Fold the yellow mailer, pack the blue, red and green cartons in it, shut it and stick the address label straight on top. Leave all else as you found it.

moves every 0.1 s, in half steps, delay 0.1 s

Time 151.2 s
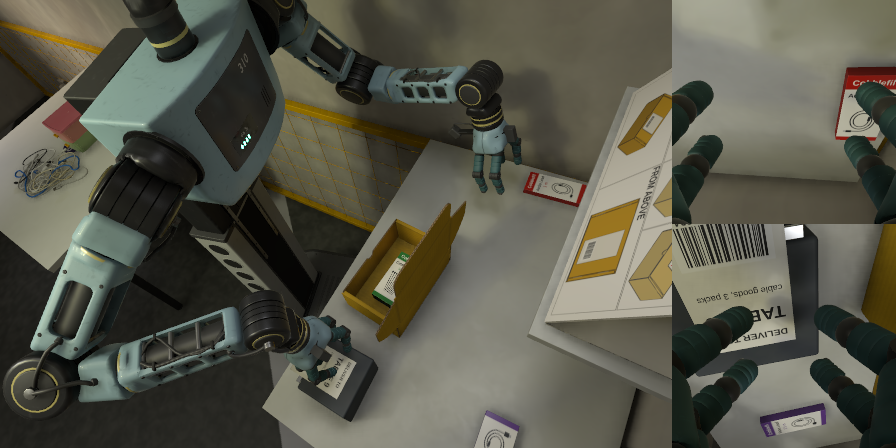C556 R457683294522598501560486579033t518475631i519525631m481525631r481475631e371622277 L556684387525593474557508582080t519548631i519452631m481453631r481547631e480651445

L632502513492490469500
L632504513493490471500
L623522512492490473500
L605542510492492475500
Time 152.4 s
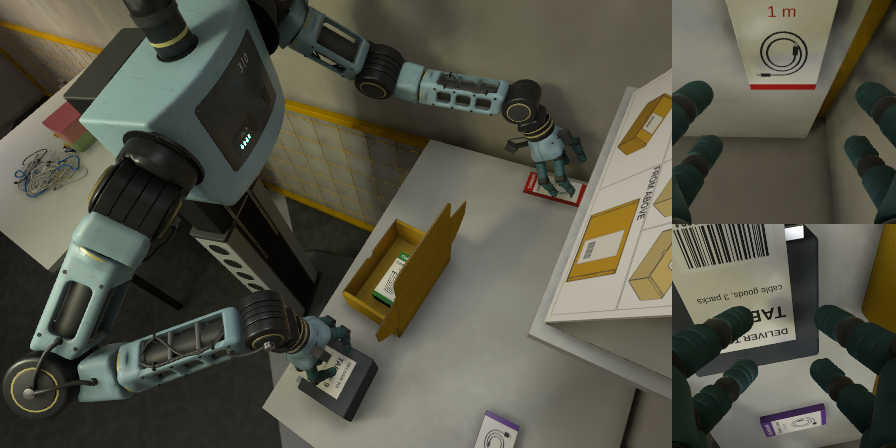C556 R457683294522598501560486579033t518475631i519525631m481525631r481475631e370622277 L591698389550581471550500586080t519548631i519452631m481453631r481547631e493641435

L500524500497498499500
L499546498
L499560498
L498554501
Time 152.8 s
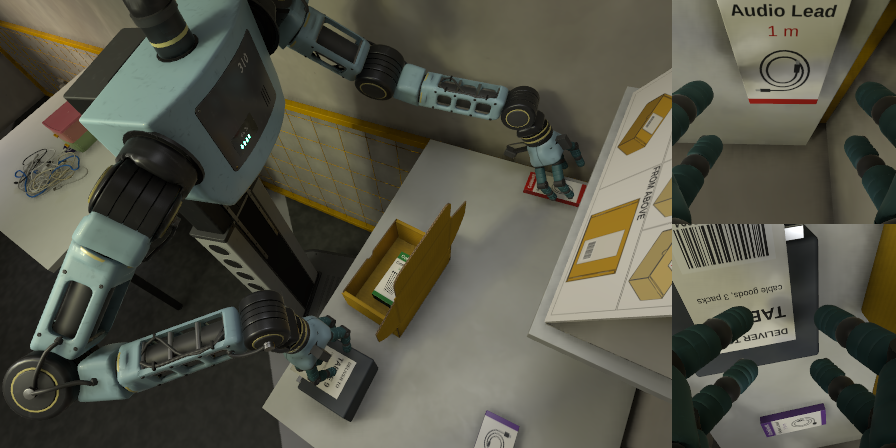C556 R457683294522598501560486579033t518475631i519525631m481525631r481475631e371622277 L591703389551581471550500587080t519548631i519452631m481453631r481547631e494640433

L498534501
hold
hold
L496500501t500495500i500506500m500507501r500495500
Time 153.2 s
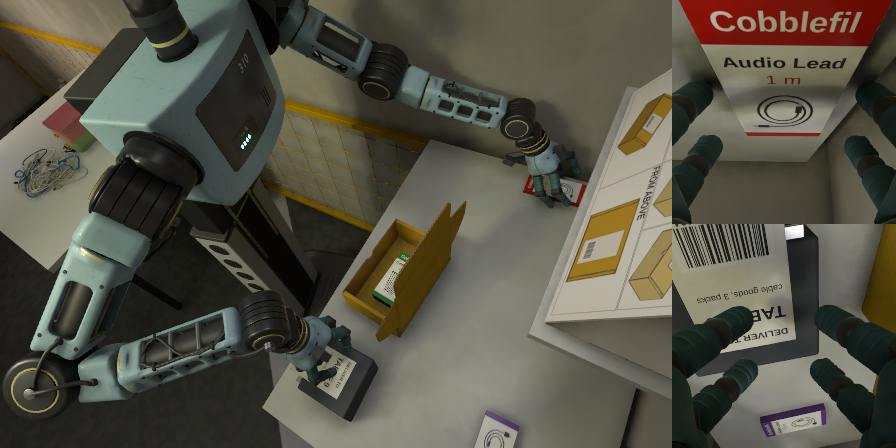C556 R457683294522598501560486579033t518475631i519525631m481525631r481475631e370622277 L591709389551581471550500587080t519548631i519452631m481453631r481547631e495638430

Lt500489500i500512500m500513501r500489500
Lt500501500i500512500m500513500r500489500
Lt500501500i500513500m500511500r500489500
Li500511500m500505500r500495500
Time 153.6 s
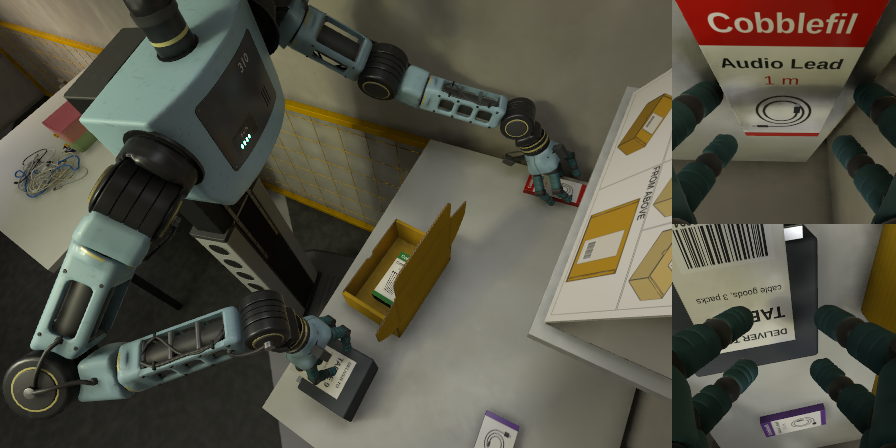C556 R457683294522598501560486579033t518475631i519525631m481525631r481475631e371622277 L591709389551581470550501587072t519548631i519459631m481464631r481538631e495638430

Li500505500m500504500r500495500
L499500503i500505500r500496500
Lt500497500m500504499r500496499
Lt500493500i500509499m500509498r500492498
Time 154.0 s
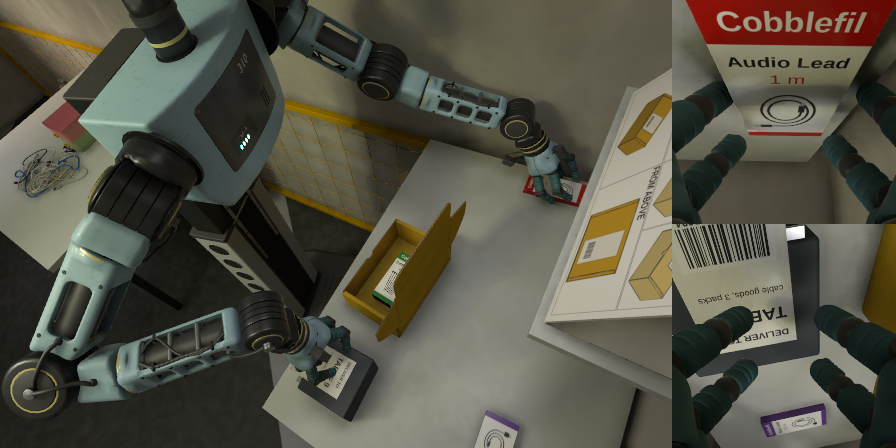C556 R457683294522598501560485579033t518475631i519525631m481525631r481475631e371622277 L591708389551581470550501587068t519549631i519465631m481468631r481533631e495638430

Lt500489500i500515498m500514497r500487497
Lt500489500i500515498m500513498r500487498
L499492503t500489500i500513498m500512498r500488498
L497482503t500489499i500513497m500509498r500491498
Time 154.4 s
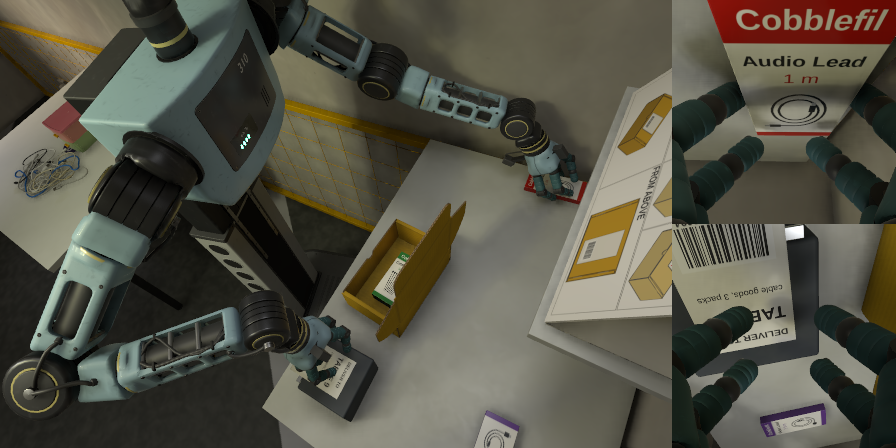C556 R457683294522598501560486579033t518475631i519525631m481525631r481475631e371622277 L591708389551581471550500587054t519542631i519473630m481481629r481520629e495638430

L499464503t500488499i500514497
L497448503t500490499
L497428503m500502500r500498500
L496422501
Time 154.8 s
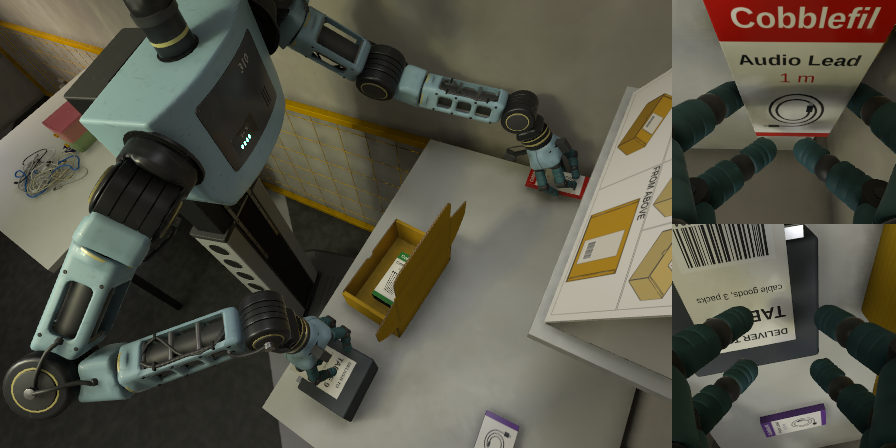C556 R457683294522598501560486579033t518475631i519525631m481525631r481475631e370622277 L591702389551581471550500587052t519540631i519472631m481488627r481514627e494640432

L498440501i500514497m500500501r500500501
L498468501t500492500i500512498m500498501r500502501
Lt500494500i500510498m500496501r500504501
Lt500496500i500509499m500494502r500506502
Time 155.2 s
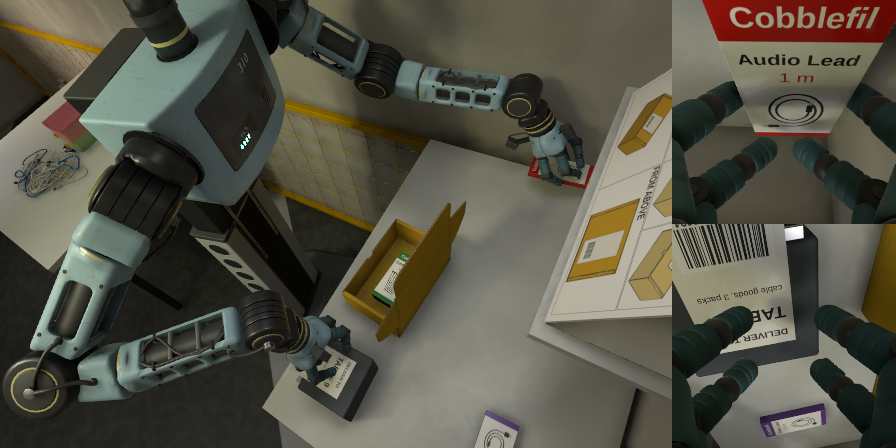C556 R457683294522598501560486579033t518475631i519525631m481525631r481475631e371622277 L591693389551581471550500587053t519540631i519472631m481488628r481514628e493641436

Li500508499m500494502r500506502
L496494501499502498500t500493499i500512497m500499500r500501500
L486466501500516500500t500490499i500516496m500505498r500495498
L468440500500532500500m500506498r500494498
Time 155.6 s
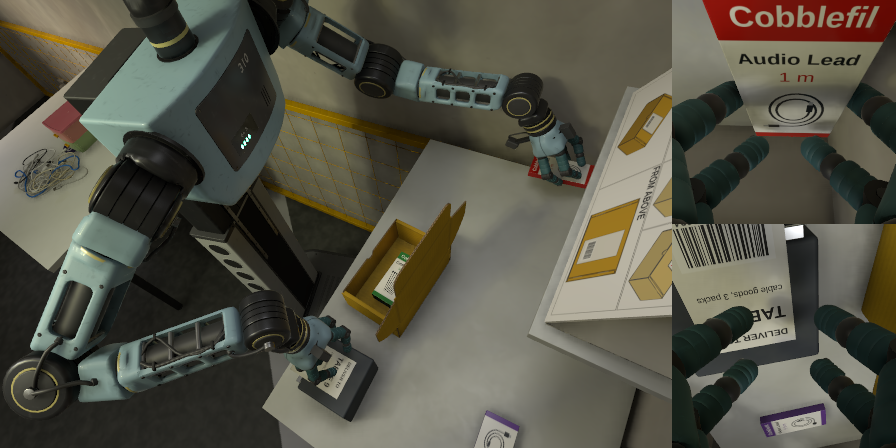C556 R457683294522598501560486579033t518475631i519525631m481525631r481475631e370622277 L591693389551581470550500586053t519541631i519472631m481483629r481518629e493641436

L433442494500546500500
L398466486500552500500t500491500i500514497m500501500r500499500e453538555
L375486483500552500500t500493500i500511498m500498501r500503501e440544556
L365492480500552500500t500495500i500509498m500495501r500505501
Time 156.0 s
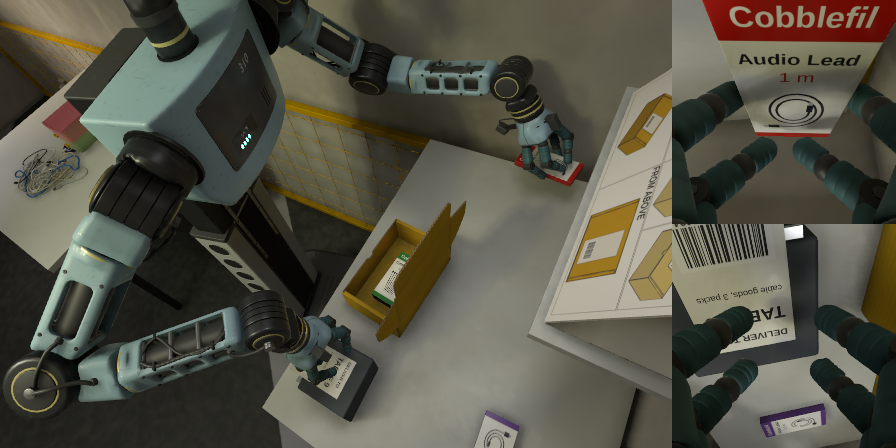C556 R457683294522598501560486579033t518475631i519525631m481525631r481475631e370622277 L579685387542581459570500571053t519540631i519472631m481488628r481514628e489645444

L365494480498552501500t500496500i500507499m500493502r500507502
L365496480499554503500t500497500
L365496480499554503500t500493500i500512497m500501500r500499500
L365496480501554502500t500490500i500516496m500506498r500494498
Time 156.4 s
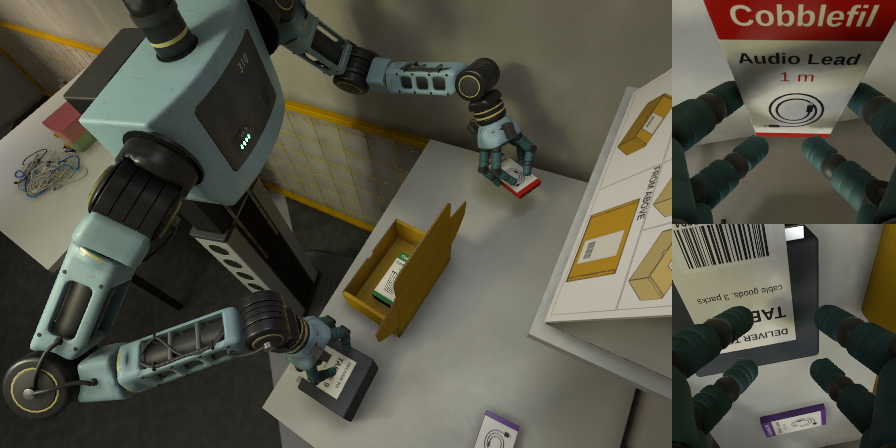C556 R457683294522598501560486579033t518475631i519525631m481525631r481475631e371622277 L556683383528581448588499547054t519541631i519471631m481482630r481520630e479651454

L365496478500552500500m500507498r500493498e458510536
L366496477499552503500t500489499i500517496m500506498r500494498e460508531
L368496475499554503500i500516496e466506524
L369496468499554503500t500490499i500515496m500501500r500499500
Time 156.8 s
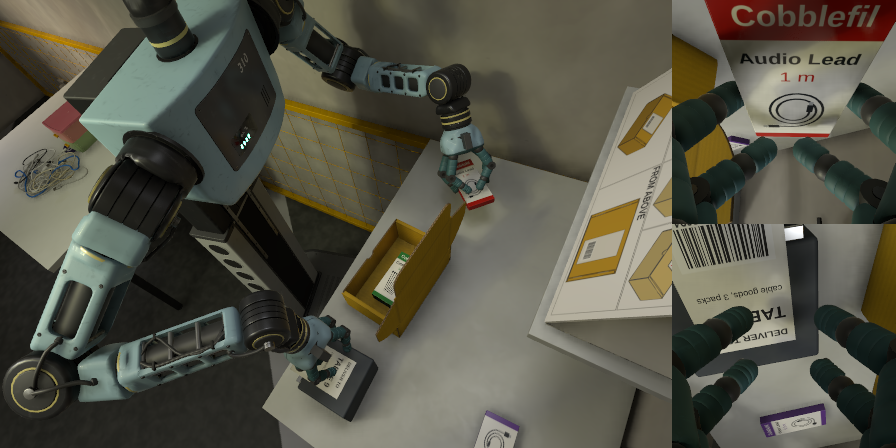C556 R457683294522598501560486579033t518475631i519525631m481525631r481475631e371622277 L532683379511581442598499518052t519540631i519472631m481489628r481513628e471653461

L377498450501556502500t500493499i500512497m500497501r500503501
L389498430501556502500t500494500i500509498m500494502r500506502
L405498411500556500500t500495500i500508498m500493502r500507502
L415498398498554501500t500496500i500507499m500494502r500506502e528510424
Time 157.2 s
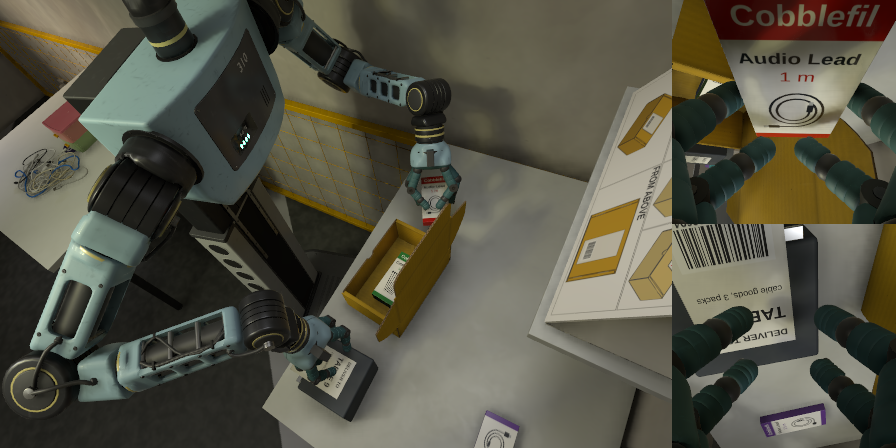C556 R457683294522598501560486579033t518475631i519525631m481525631r481475631e371622277 L512682370492581442599499486053t519541631i519472631m481486629r481516629e469653462

L420498390498552501500t500494500i500510498m500498501r500502501e531508408
L424498388498552501500t500490500i500515497m500505499r500495499e531502400
L426504389500552500500t500489499i500517495m500508497r500492497e530494396
L432518398500548500500
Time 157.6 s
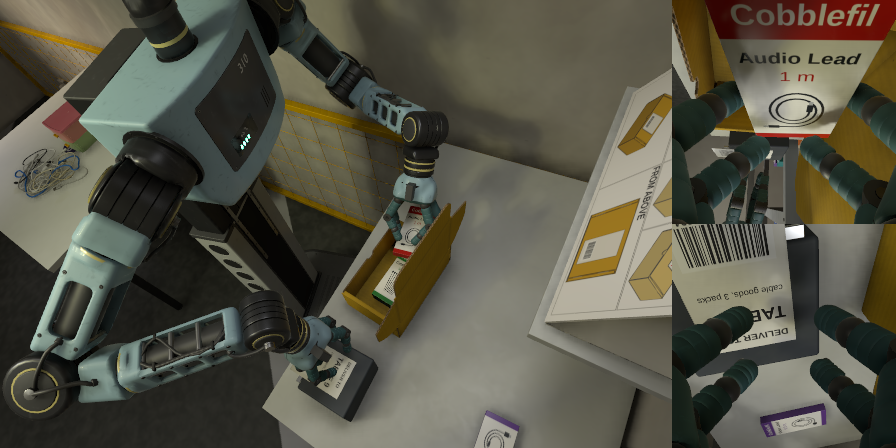C556 R457683294522598501560486579033t518475631i519525631m481525631r481475631e371622277 L498683351474581447590500455053t519541631i519472631m481485629r481517630e474655447

L452554427500534500500t500491499i500514496m500502499r500498499
L473586459t500493500i500511498m500497501r500503501
L490592487t500494500i500509498m500494502r500506502
L497576499t500496500i500506499m500495501r500505501
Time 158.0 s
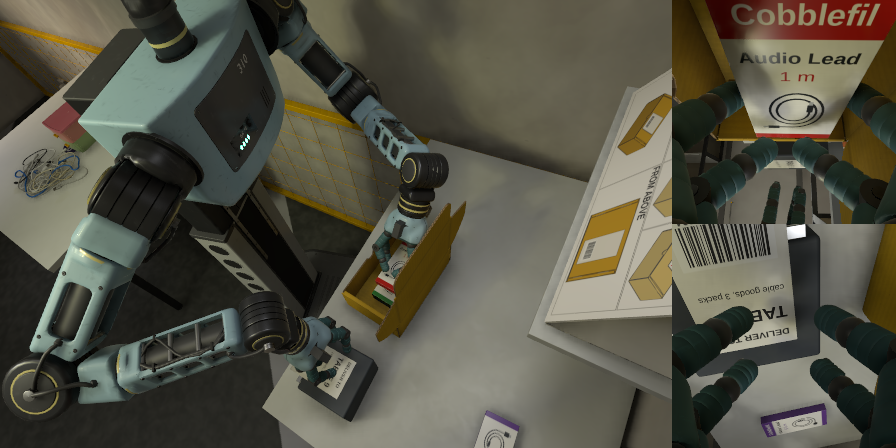C556 R457684294522598501560486579033t518475631i519525631m481525631r481475631e371622277 L490693339464581453579500439053t519541631i519472631m481488628r481514628e476654434

L499544503t500498500i500502500m500501500r500499500
L499520503t500501500i500499500m500503499r500497499
Lt500503500i500497500m500501499r500499499
Lt500505500i500496500m500497500r500503500
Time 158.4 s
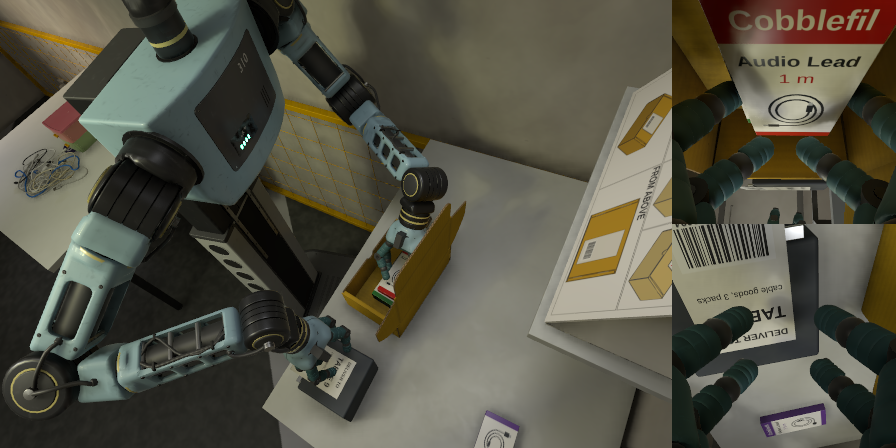C556 R457683294522598501560486579033t518475631i519525631m481525631r481475631e371622277 L490700339464581453579500439056t519542631i519470631m481487628r481515629e475654433

Lt500512500i500485499m500475502r500524502
Lt500508500i500487500m500473503r500525503
Lt500501500i500491500m500477502r500522502
Lt500494500m500487500
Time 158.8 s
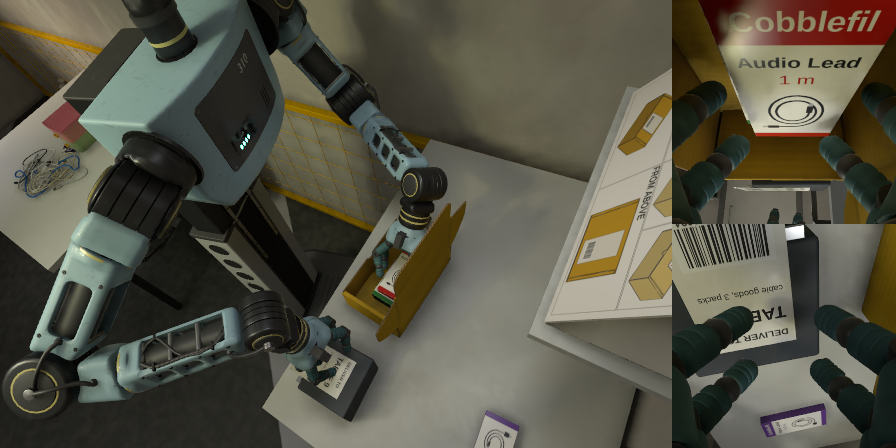C556 R457683294522598501560486579033t518475631i519525631m481525631r481475631e371622277 L490700339465581453580500440077t519552631i519458631m481466631r481534631e475654433

Lt500492500r500506500
Lt500495500
Lm500498500r500502500
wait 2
L499470503
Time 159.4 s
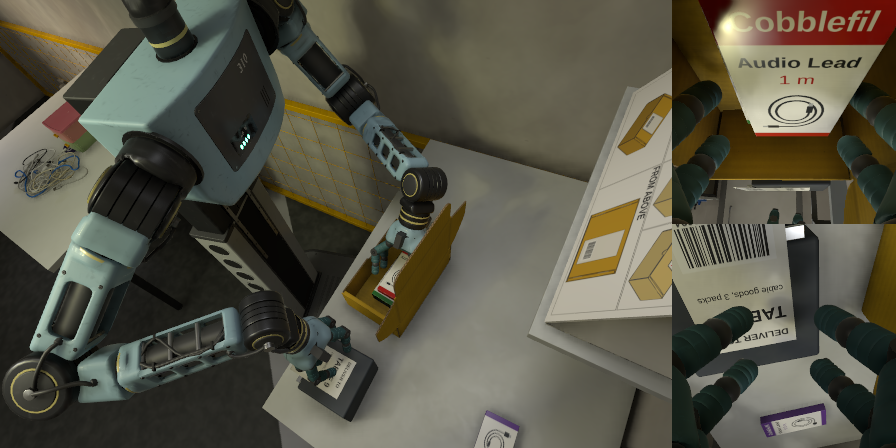C556 R457683294522598501560486579033t518475631i519525631m481525631r481475631e371622277 L490700339465581453580500440071t519544631i519457631m481457631r481543631e475654433

L500442504500498500500t500494500i500506500m500507500r500494500
L506420515505486502500t500488500i500512500m500513500r500488500
L514422531511470506500t500488500e503500518
L525442548522446513500t500488500i500512500m500512500r500488500e492506529
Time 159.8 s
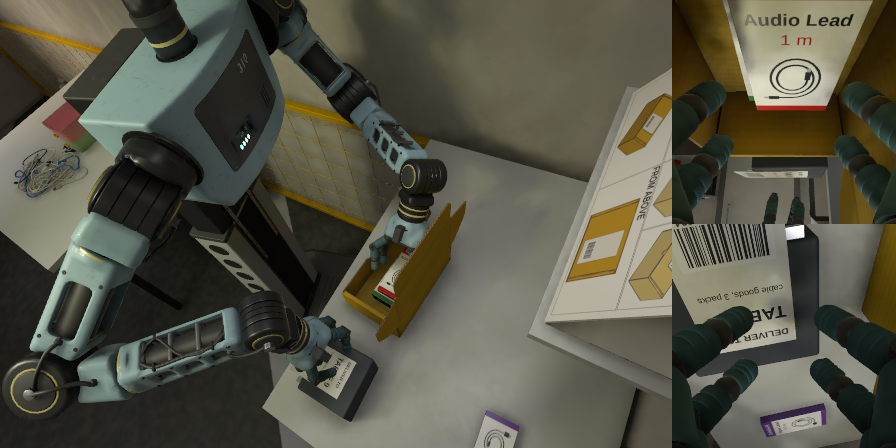C556 R457683294522598501560485579033t518475631i519525631m481525631r481475631e371622277 L490693339466581453581500441061t519539631i519461631m481462631r481539631e476654434

L535466561528426517500t500498500i500503500m500503500r500497500e483510533
L541484572533412519500t500495499i500508499m500508499r500492499e479512534
L543492576536406520500t500499500i500502500m500501500r500498500e478510530
L543496577536406520500t500495499i500507498m500506499r500493498e481508523
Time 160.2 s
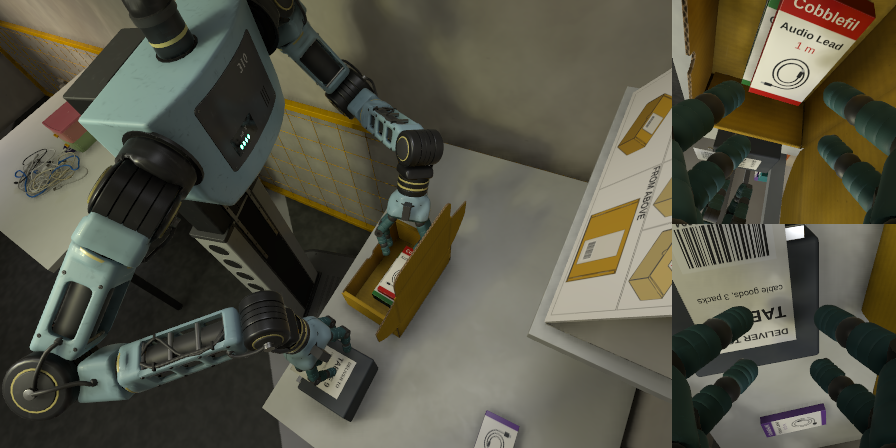C556 R457683294522598501560485579033t518475631i519525631m481525631r481475631e371622277 L496685348477586454596514477043t519530631i519471631m481471631r481529631e474655440

L545496577536406520500t500497500i500502500m500502500r500498500e484506513
L545496577536406520500i500505500m500504500r500496500e487506505
L546496574537406518500t500501501i500499501m500499501r500501501e492504497
L541496570534414517500t500497499i500505499m500505499r500495499e496502491
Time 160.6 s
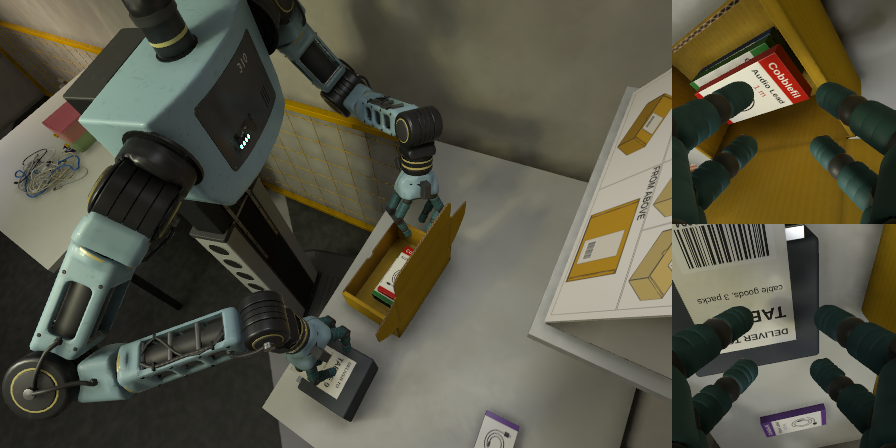C556 R457683294522598501560485579033t518475631i519525631m481525631r481475631e371622277 L504684361489592463590524536034t519525631i519476631m481476630r481525631e470657443

L536498559529426514500t500499500i500499500m500499500r500501500
L522498541519450510500
Lt500501501
hold
